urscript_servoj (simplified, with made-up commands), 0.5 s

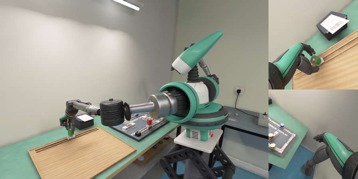R joints 130 88 -62 110 -81 112 -156, 329 -400 1266, 0 0 -100, 100 0 0, 96, tips 15 -12 123, 21 106 124, 4 106 125, -13 107 122, -28 104 102. L joints 91 66 -92 71 88 -45 3, 621 457 896, 0 0 -100, -100 5 0, 48, tips 15 -15 124, 24 -78 125, 6 -79 125, -10 -41 66, -21 -39 59. Torso joints 237. Base. Camera -231 833 1351, 64 -74 -21, -75 -66 3
right: servoj([2.2674, 1.5367, -1.0770, 1.9269, -1.4163, 1.9558, -2.7206])
right: rq_move(0)
right: set_thumb([0.015, -0.012, 0.123])
right: set_index([0.021, 0.106, 0.124])
right: set_middle([0.004, 0.106, 0.125])
right: set_ring([-0.013, 0.107, 0.122])
right: set_little([-0.028, 0.104, 0.102])
left: servoj([1.5880, 1.1553, -1.5979, 1.2423, 1.5366, -0.7876, 0.0492])
left: rq_move(127)
left: set_thumb([0.015, -0.015, 0.124])
left: set_index([0.024, -0.078, 0.125])
left: set_middle([0.006, -0.079, 0.125])
left: set_ring([-0.010, -0.041, 0.066])
left: set_little([-0.021, -0.039, 0.059])
set_torso([0.237])
set_base([0.000, 0.000, 0.0000])

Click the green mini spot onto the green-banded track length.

right: servoj([2.2618, 1.5444, -1.0821, 1.9344, -1.4159, 1.9473, -2.7213])
left: servoj([1.5729, 1.1479, -1.6296, 1.2340, 1.5411, -0.7382, 0.0513])
left: set_middle([0.006, -0.078, 0.125])
left: set_ring([-0.010, -0.041, 0.065])
set_torso([0.240])
set_base([0.000, 0.000, 0.0003])
